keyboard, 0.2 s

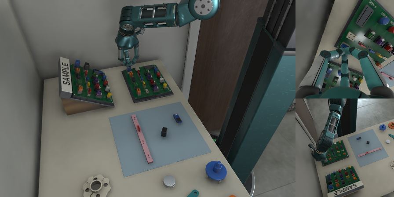R -87 547 842, 0 100 0, 31 0 -95, 0, tips 0 -6 152, 5 3 152, -5 3 152. Base. Camera 1370, 0 67 74, 100 0 0

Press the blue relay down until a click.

> d2 r10 s8 q1 z28 thumb 0 -8 7 index 8 5 10 middle -9 4 10
